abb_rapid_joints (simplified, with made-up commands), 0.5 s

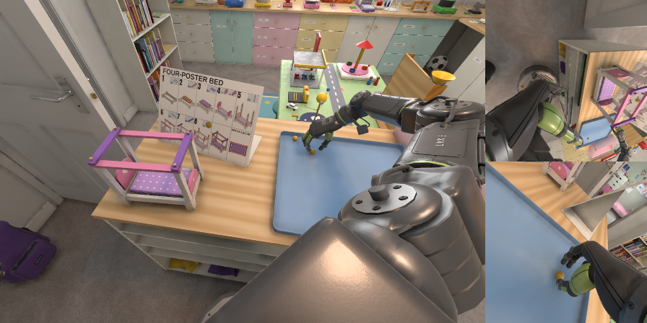R joints 40 83 -68 53 144 -64 -99, 352 -612 48, -1 0 -100, 69 73 -1, 31, tips 15 23 125, 24 69 125, 6 70 125, -10 41 66, -22 39 59. L joints -48 111 32 97 148 -61 81, 431 265 246, -7 -98 -18, -15 -17 98, 96, tips 15 12 123, 21 -106 124, 4 -106 125, -13 -107 122, -28 -104 102. Torso joints 447. Base. Head -37 49. Camera 83 -48 612, 52 -39 -76, -61 -80 0
T_ROB_R: MoveAbsJ [39.5,83.2,-67.7,53.4,143.8,-64.3,-98.7], v10, fine, tool0;
T_ROB_R: g_MoveTo 31.1;
T_ROB_R: Set_thumb [14.6,23.4,124.5];
T_ROB_R: Set_index [24.0,69.4,125.0];
T_ROB_R: Set_middle [6.1,69.5,125.3];
T_ROB_R: Set_ring [-9.7,40.6,65.5];
T_ROB_R: Set_little [-21.5,39.4,59.3];
T_ROB_L: MoveAbsJ [-48.5,110.7,32.4,97.1,148.4,-61.5,80.7], v10, fine, tool0;
T_ROB_L: g_MoveTo 96.0;
T_ROB_L: Set_thumb [15.0,12.0,123.1];
T_ROB_L: Set_index [21.1,-105.7,124.2];
T_ROB_L: Set_middle [4.0,-106.2,125.3];
T_ROB_L: Set_ring [-12.6,-106.9,121.5];
T_ROB_L: Set_little [-28.1,-104.4,102.2];
Set_torso [446.5];
Set_base [0.0,0.0,0.0];
Set_head [-37.3,49.5];

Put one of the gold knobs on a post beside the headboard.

T_ROB_R: MoveAbsJ [44.2,80.7,-73.0,48.7,144.9,-65.8,-100.8], v50, fine, tool0;
T_ROB_R: Set_thumb [14.7,23.3,124.5];
T_ROB_R: Set_ring [-9.7,40.7,65.7];
T_ROB_R: Set_little [-21.3,39.4,59.3];
T_ROB_L: MoveAbsJ [-48.4,110.7,32.3,97.2,148.3,-61.5,80.8], v10, fine, tool0;
